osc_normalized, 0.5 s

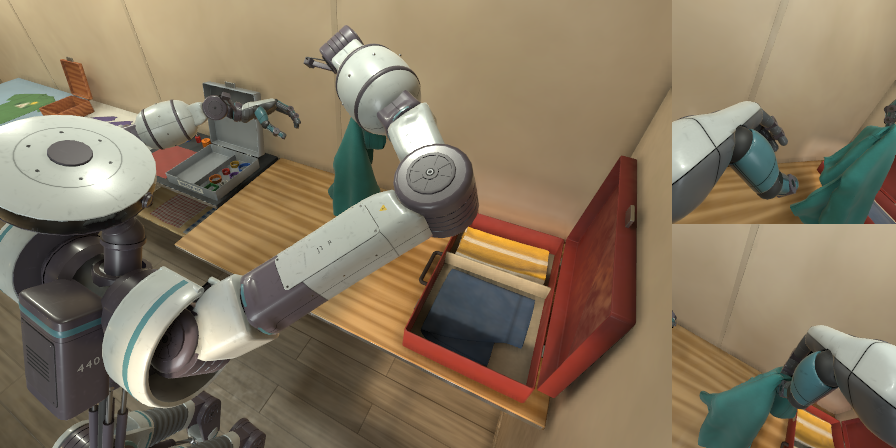R 803 -154 519, 8 0 -100, 100 0 8, 0, tips 20 50 151, 25 71 154, 6 67 153. L 829 148 395, 1 -86 -52, -98 9 -17, 56, tips 21 -20 153, 30 -96 154, 6 -96 155. Base. Camera -77 -621 1006, 62 41 -67, 51 -86 -4

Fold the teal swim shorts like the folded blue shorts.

[0.000, 0.000, 0.000, 0.000, 0.000, 0.000, 1.00, 0.000, 0.000, 0.000, 0.000, 0.000, 0.000, 0.000, 0.000, 0.000, 0.000, 0.000, 0.000, 0.000, 0.000, 0.000, 0.06, 0.000, 0.000, 0.000, 0.000, 0.000, 0.000, 0.000, 0.000, 0.000, 0.000, 0.000, 0.000]
